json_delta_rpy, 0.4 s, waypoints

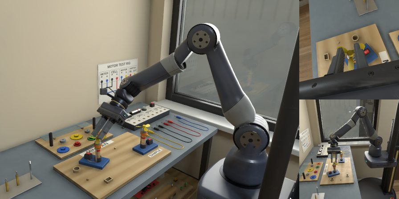R 510 301 139, 2 74 -67, 100 -3 0, 23. Base. Camera -148 860 586, 57 -75 -33, -78 -62 6

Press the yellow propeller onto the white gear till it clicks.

{"arm": {"position": {"x": -0.4, "y": -0.7, "z": 12.2}, "grip": 0.46}, "base": {"forward": -0.1, "left": 0.2, "turn_left": 0.0}}
